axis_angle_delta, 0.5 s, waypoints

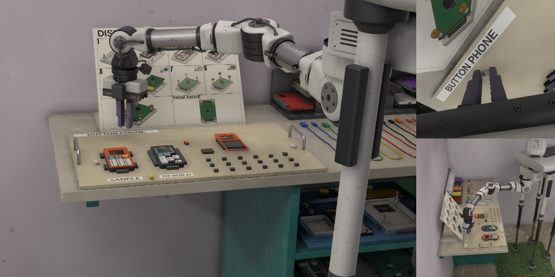R 905 66 49, 1 0 -100, -91 -42 0, 14. Base. Camera -525 1120 633, 68 -65 -33, -68 -73 3

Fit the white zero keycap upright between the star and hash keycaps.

position: -20.0 3.6 0.5; rotation: -0.01 0.01 1.00 30.7; gripper: 0.9
